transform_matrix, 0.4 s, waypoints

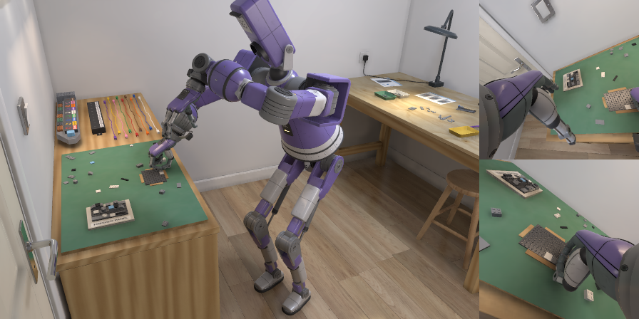R 509 -227 11, 4 0 -100, 93 -37 3, 0, tips 18 39 104, 20 50 104, 6 44 68, -10 40 60. L 529 -38 251, 0 0 -100, -100 0 0, 96, tips 15 12 123, 21 -106 124, 4 -106 125, -13 -107 122. Base. Camera 1205 1005 766, -60 -66 -46, -74 67 0
right matrix: 0.365 0.930 0.038 0.509 0.931 -0.365 0.003 -0.227 0.016 0.034 -0.999 0.011; gripper: 0.000; thumb: 0.018 0.039 0.104; index: 0.020 0.050 0.104; middle: 0.006 0.044 0.068; ring: -0.010 0.040 0.060
left matrix: 0.000 -1.000 0.003 0.529 -1.000 0.000 -0.001 -0.038 0.001 -0.003 -1.000 0.251; gripper: 0.096; thumb: 0.015 0.012 0.123; index: 0.021 -0.106 0.124; middle: 0.004 -0.106 0.125; ring: -0.013 -0.107 0.122
base: 0.000 0.000 0.000

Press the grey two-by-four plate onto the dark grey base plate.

right matrix: 0.363 0.932 0.005 0.509 0.932 -0.363 0.000 -0.227 0.002 0.005 -1.000 0.016; thumb: 0.018 0.036 0.105; index: 0.019 0.058 0.107; middle: 0.006 0.044 0.070; ring: -0.010 0.040 0.064
left matrix: 0.000 -1.000 0.000 0.532 -1.000 0.000 -0.001 -0.039 0.001 0.000 -1.000 0.250
